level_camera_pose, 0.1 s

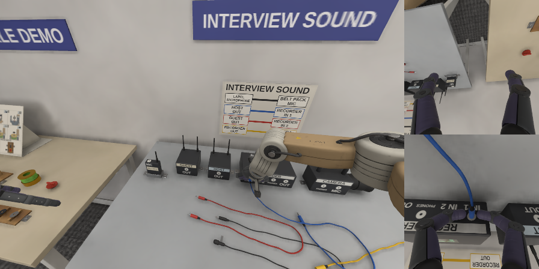R 208 524 464, 9 87 48, -99 1 17, 18, tips 0 -18 130, 0 17 131. L -452 362 262, 13 87 48, -96 0 26, 126, tips 0 75 146, 0 -74 147. Base. Head -5 32. Camera 560, 0 53 85, 100 0 0
R552631366509587548401501517018t500500500i500500500 L387590316513587548404500526126t500500500i500500500 B500500500 E500500

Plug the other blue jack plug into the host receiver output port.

Rt500500499i500500499 L387590315
